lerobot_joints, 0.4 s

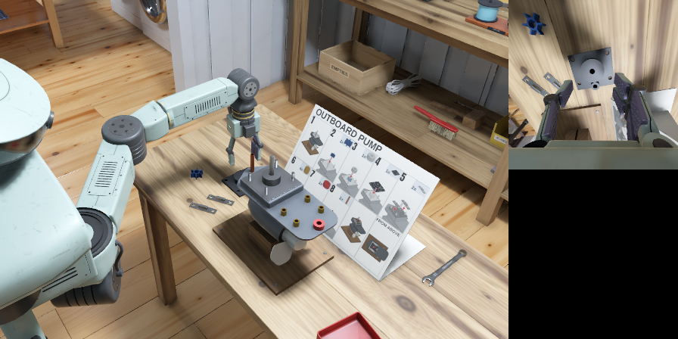R joints -57 96 91 59 84 92 -81, 812 304 105, 1 0 -100, 98 -19 0, 68. Torso joints 615. Base. Camera 112 -639 1008, 48 61 -63, 79 -61 0
{"j1.pos": -57.2, "j2.pos": 96.4, "j3.pos": 91.3, "j4.pos": 59.2, "j5.pos": 84.0, "j6.pos": 91.9, "j7.pos": -81.0, "grip.pos": 57, "t1.pos": 615.5, "forward.pos": 0.0, "left.pos": 0.0, "turn_left.pos": 0.0}

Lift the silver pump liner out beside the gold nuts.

{"j1.pos": -54.4, "j2.pos": 104.4, "j3.pos": 86.1, "j4.pos": 60.3, "j5.pos": 79.4, "j6.pos": 100.5, "j7.pos": -60.5, "grip.pos": 48, "t1.pos": 615.4, "forward.pos": 0.0, "left.pos": 0.2, "turn_left.pos": 0.0}
